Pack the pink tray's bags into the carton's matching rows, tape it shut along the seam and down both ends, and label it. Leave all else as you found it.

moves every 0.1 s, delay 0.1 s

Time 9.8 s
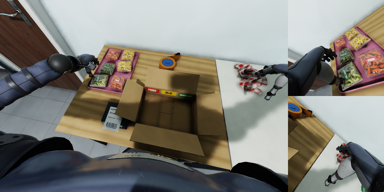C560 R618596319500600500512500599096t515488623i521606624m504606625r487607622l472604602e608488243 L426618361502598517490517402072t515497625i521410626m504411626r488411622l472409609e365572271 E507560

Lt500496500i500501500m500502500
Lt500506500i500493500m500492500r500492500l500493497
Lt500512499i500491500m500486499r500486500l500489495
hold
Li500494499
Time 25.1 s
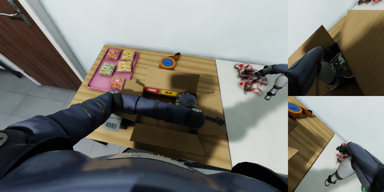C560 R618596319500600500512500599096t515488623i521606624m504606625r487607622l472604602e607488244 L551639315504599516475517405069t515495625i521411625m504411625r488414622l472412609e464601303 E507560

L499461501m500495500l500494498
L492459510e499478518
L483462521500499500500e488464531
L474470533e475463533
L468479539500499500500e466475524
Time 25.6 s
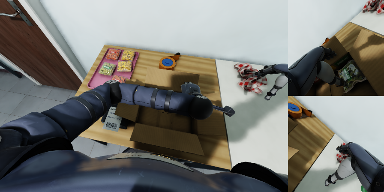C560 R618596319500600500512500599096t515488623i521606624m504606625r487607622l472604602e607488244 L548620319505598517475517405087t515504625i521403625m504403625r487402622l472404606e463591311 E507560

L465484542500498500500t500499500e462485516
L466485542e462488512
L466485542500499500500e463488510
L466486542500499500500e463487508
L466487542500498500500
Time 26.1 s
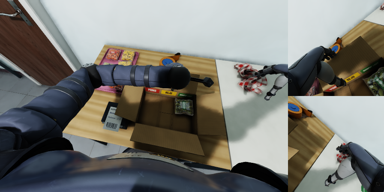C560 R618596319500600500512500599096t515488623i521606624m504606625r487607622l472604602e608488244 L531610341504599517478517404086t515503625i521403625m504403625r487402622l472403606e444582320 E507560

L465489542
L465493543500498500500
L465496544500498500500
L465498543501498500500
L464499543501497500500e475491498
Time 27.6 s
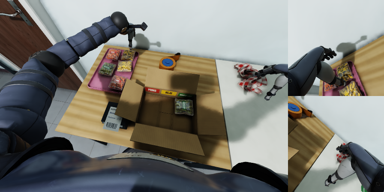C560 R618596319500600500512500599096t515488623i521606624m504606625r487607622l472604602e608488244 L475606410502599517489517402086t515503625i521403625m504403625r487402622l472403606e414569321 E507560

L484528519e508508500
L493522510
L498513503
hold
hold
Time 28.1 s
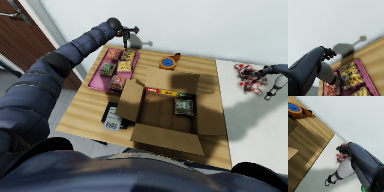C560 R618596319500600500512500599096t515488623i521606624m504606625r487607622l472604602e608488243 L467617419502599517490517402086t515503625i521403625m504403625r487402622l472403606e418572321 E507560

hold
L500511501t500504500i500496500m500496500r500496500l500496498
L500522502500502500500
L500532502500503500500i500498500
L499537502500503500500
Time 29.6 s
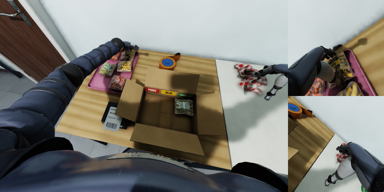C560 R618596319500600500512500599096t515488623i521606624m504606625r487607622l472604602e608488244 L467642420502598517485517403093t515507624i521400625m504399625r487399622l473401605e425582319 E507560

Lt500490500i500510500m500511500r500511500l500504502
Lt500498500i500501500m500501500l500505502
Lt500492500i500503500m500502500r500506500l500508502
Li500504500
L500494500m500503500
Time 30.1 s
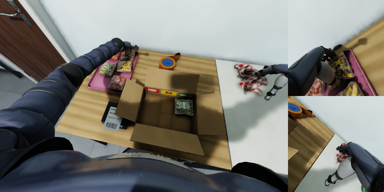C560 R618596319500600500512500599096t515488623i521606624m504606625r487607622l472604602e608488244 L467642420502598517485517403073t515497625i521409625m504409625r487412622l473411609e425582319 E507560

L500485500t500493500i500504500m500504500r500504500l500502500
L500472500t500493500i500505500m500504500r500504500l500503500e488487503
L500462500m500504500r500504500
L500454500i500504500m500503500r500504500l500503500
L501450498t500497500m500503500r500504500
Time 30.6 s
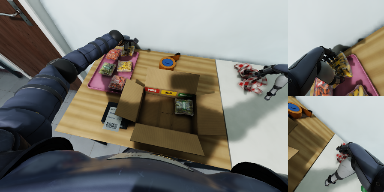C560 R618596319500600500512500599096t515488623i521606624m504606625r487607622l472604602e608488244 L467629421502598517485517403063t516492624i521414625m504413625r488417622l473416609e421577320 E507560

L503448495l500502500
L506448491500501500500t499498500r500502500l500502500e487478503
L512457481500502500500
L519473468t500499500
L526488459499501500500t500499500i500501500
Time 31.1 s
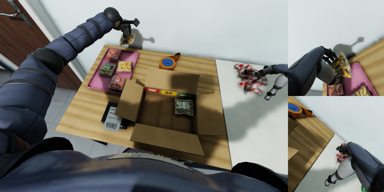C560 R618596319500600500512500599096t515488623i521606624m504606625r487607622l472604602e608488244 L471604414503598518484518403063t515492624i521415625m504415626r488420622l473419609e414567321 E507560

L528496455499502500500
L529500454
L529501454500502500500e497506497
L529501454e501504499
L529501454499501500500e504505500
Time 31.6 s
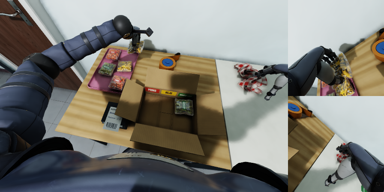C560 R618596319500600500512500599096t515488623i521606624m504606625r487607622l472604602e608488244 L486602391503598518481518404063t515493624i521415625m504415626r488420622l473419609e409570319 E507560

L529500454499502500500e509505502
L529500455
L529500455499502500500
L529501454
L528504455500501500500
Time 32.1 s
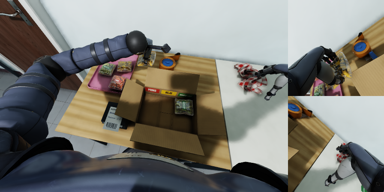C560 R618596319500600500512500599096t515488623i521606624m504606625r487607622l472604602e608488244 L501602366504598517478518404063t515493624i521415625m504415626r488420622l473419609e414573319 E507560

L528508455500501500500t500499500e523509503
L528512456
L527516457499501500500
L526520457499502500500
L526521458
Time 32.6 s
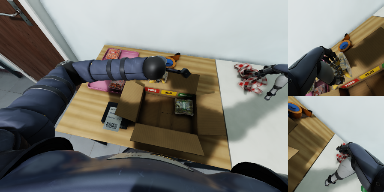C560 R618596319500600500512500599096t515488623i521606624m504606625r487607622l472604602e608488244 L516609343504598517477517404064t515494624i521415625m504415626r488420622l473419609e427580320 E507560

L526521460e532515495
L525520461500501500500
L520517467
L514512476
L508507486
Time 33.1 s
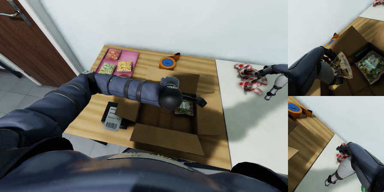C560 R618596319500600500512500599096t515488623i521606624m504606625r487607622l472604602e607488244 L528619323504598517475518405064t515494624i521415625m504415626r488420622l473419609e442588317 E507560

L504503494
hold
hold
hold
hold
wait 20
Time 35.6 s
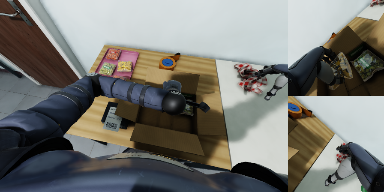C560 R618596319500600500512500599096t515488623i521606624m504606625r487607622l472604602e608488244 L530620321504598517475517405064t515494624i521415625m504415626r488420622l473419609e446590315 E507560

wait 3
L500509500
L500520500
L499528501e495508495
L500531501e496508495
L500529500
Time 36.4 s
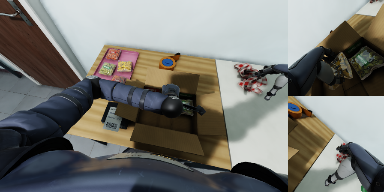C560 R618596319500600500512500599096t515488623i521606624m504606625r487607622l472604602e608488244 L529629321504598517475517405064t515494624i521415625m504415626r488420622l473419609e444593314 E507560

L500526499
L499521500
L499517500
L500509500r500501500
L500504500
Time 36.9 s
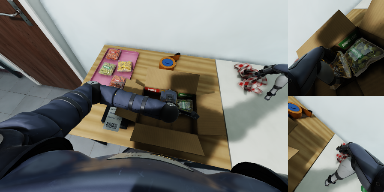C560 R618596319500600500512500599096t515488623i521606624m504606625r487607622l472604602e608488244 L530640321504598517475517405064t515494624i521415625m504415626r488420622l473419609e443597311 E507560

hold
hold
hold
hold
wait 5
L499500498i500501500r500499500l500499500
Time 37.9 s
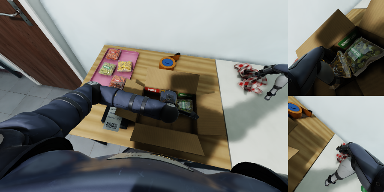C560 R618596319500600500512500599096t515488623i521606624m504606625r487607622l472604602e608488244 L530641321504598517475517405064t515494624i521415625m504415626r488421622l473419609e443598311 E507560

L499498496t500502500i500497500m500496500r500494500l500496500
L499489496t500507500i500491500m500491500r500486500l499487498e502495503
L500478498t500510500i500489500m500489500r500484500l500486497e504490507
L501466500m500492500r500488499l500491498
L499459502
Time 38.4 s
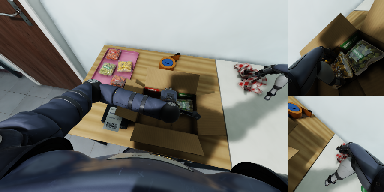C560 R618596319500600500512500599096t515488623i521606624m504606625r487607622l472604602e608488244 L529635320504598517475517405082t515502624i521404625m504405626r488405622l472405607e443596312 E507560

L490458511l500498499
L480463522e481479513
L471472533e468479512
L466480539500499500500e460481508
L464484541e457483504
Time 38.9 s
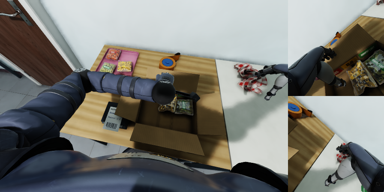C560 R618596319500600500512500599096t515488623i521606624m504606625r487607622l472604602e608488244 L520616330504599517475517405086t515504624i521403625m504403626r488402621l473405607e436587318 E507560

L464484541e457482501
L464484541e459483498
L464485541e462483496
L463488542e464484494
L463491543500499500500e467486492
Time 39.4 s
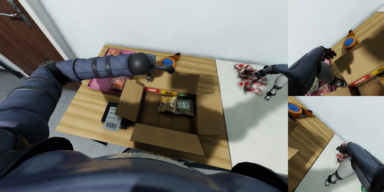C560 R618596319500600500512500599096t515488623i521606624m504606625r487607622l472604602e608488244 L501608352504599517476517404086t515504624i521403625m504403626r488402621l473405607e414578318 E507560

L462493543e471488491
L462496542e474489491
L463499542501499500500e478492491
L463500543e482492492
L462500543
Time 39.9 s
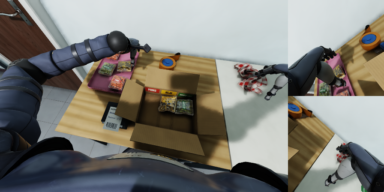C560 R618596319500600500512500599096t515488623i521606624m504606625r487607622l472604602e608488244 L481606375504599517477517404086t515504624i521403625m504403626r488402621l473405607e399571313 E507560

L462500543500499500500
L463500542
L463500542
L463499543501499500500
L462500543
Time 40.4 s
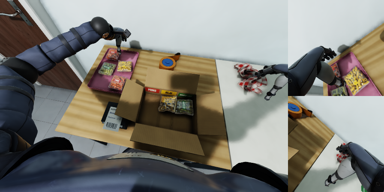C560 R618596319500600500512500599096t515488623i521606624m504606625r487607622l472604602e608488244 L461606398504599516478517404086t515504624i521403625m504403626r488402621l473405607e395568311 E507560

L463501542
L464504541500499500500e511494508
L469515537e516498510
L474525531
L483528519
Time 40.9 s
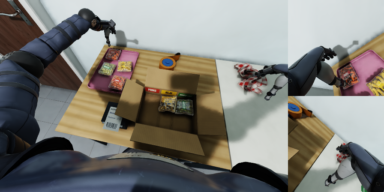C560 R618596319500600500512500599096t515488623i521606624m504606625r487607622l472604602e608488244 L443610419504599516479517404086t515504624i521403625m504403626r488402621l473405607e400565315 E507560

L491523510
L497513503
L500505500
hold
L501500500
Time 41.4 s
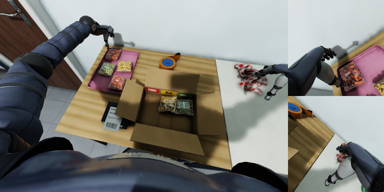C560 R618596319500600500512500599096t515488623i521606624m504606625r487607622l472604602e608488244 L439617423503599517479517404086t515504624i521403625m504403626r488402621l473405607e405569317 E507560

L500502500t500504500i500496500m500495500r500496500l499494497
L500510500t500507499i500493499m500492499r500494500l499493497
L500520500r500494500
L500531501500499500500m500497500l499494497
L500537501t500501500
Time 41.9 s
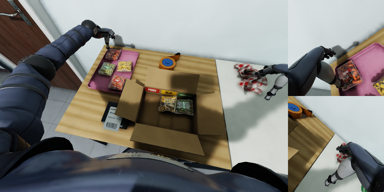C560 R618596319500600500512500599096t515488623i521606624m504606625r487607622l472604602e608488244 L439623424503599517480517404096t515510624i521396625m504396625r487396621l472399604e406571317 E507560

L500537500
L500531500
L500525500
L499520500
L500511500
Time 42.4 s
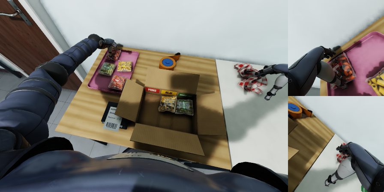C560 R618596319500600500512500599096t515488623i521606624m504606625r487607622l472604602e608488244 L439640424503599517480517403096t515511623i521396624m504396625r487395621l472396603e413578317 E507560

hold
hold
hold
Lt500496501i500506501m500504500r500505500l500503502
Lt500488501i500515501m500512500r500513500l501509504
Li500514501m500512500r500513500l501509504
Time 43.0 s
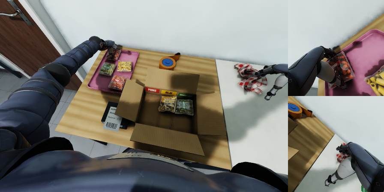C560 R618596319500600500512500599096t515488623i521606624m504606625r487607622l472604602e608488244 L439642424503599517480517403096t515510624i521398625m504397625r487396621l472397603e414579317 E507560

Lt500488500i500505500m500511500r500505500l501507503
Lt500496500i500504500m500505500r500505500l500505502
Lt500495500m500504500
Lt500495500i500502500m500501500r500507500l500505501
Lt500491501i500503501m500502500l500504501
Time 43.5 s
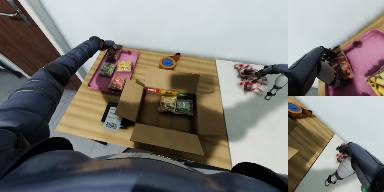C560 R618596319500600500512500599096t515488623i521606624m504606625r487607622l472604602e608488244 L439642424503599517480517403074t515499624i521410625m504410625r488409621l473409608e414579317 E507560

L500498500t500491500i500504500r500505500l500504501
L500489500m500502500
L500478500m500502500r500503500e488489500
L499466500t500495500i500504500m500503500r500504500l500503500e484484501
L500458500m500503500r500505500l500503500e483482499
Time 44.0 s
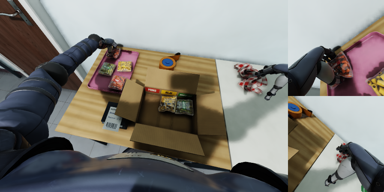C560 R618596319500600500512500599096t515488623i521606624m504606625r487607622l472604602e608488243 L439638424503599517480517403065t516492624i520413625m504412626r487414621l473414609e412577317 E507560

L501451499t499497500m500503500l500503500e483480499
L502447497e483478498
L505447493t499498500r500503500e484479498
L509451486500501500500l500501500e483483496
L517466474t500498500i501501500e479489491
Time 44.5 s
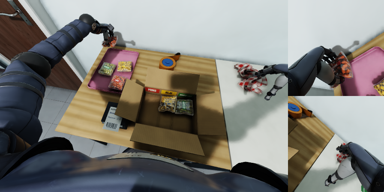C560 R618596319500600500512500599096t515488623i521606624m504606625r487607622l472604602e608488243 L440612422503598517480517403063t515492624i520415626m504415626r487418622l473418610e403567317 E507560

L525482463t500498500
L530493457
L531498456499501500500
L531501455
L532501455499501499500t500498500
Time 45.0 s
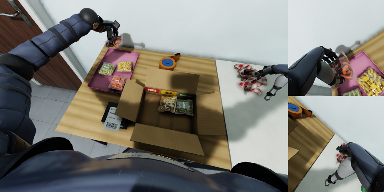C560 R618596319500600500512500599096t515488623i521606624m504606625r487607622l472604602e608488244 L453602404503598517479518404063t515493624i521415626m504415626r487419622l473419610e393565311 E507560

L532501455500501499500e495502496
L531501455500502500500
L531500456
L531501456
L531504456499501500500
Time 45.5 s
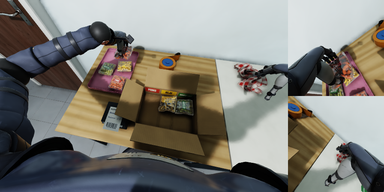C560 R618596319500600500512500599096t515488623i521606624m504606625r487607622l472604602e608488244 L469602380504598518478518404064t516493624i521415626m504415626r487419622l473419610e391567309 E507560

L531507456
L531511456
L530514457e518513507
L529517458e521515507
L529517458499501500500e524517507
